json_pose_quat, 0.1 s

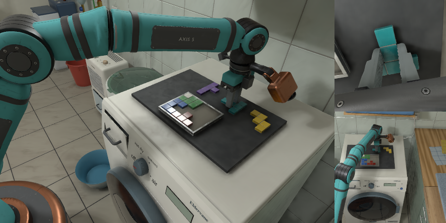R 849 -411 31, 0 0 -100, 100 -5 0, 23. Camera 259 -697 483, 55 55 -63, 72 -70 1
{"arm": {"position": [0.849, -0.411, 0.031], "rotation": [0.000, 0.724, 0.690, 0.001], "gripper": 0.023}}

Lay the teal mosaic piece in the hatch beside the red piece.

{"arm": {"position": [0.849, -0.411, 0.042], "rotation": [0.000, 0.721, 0.693, 0.001], "gripper": 0.012}}
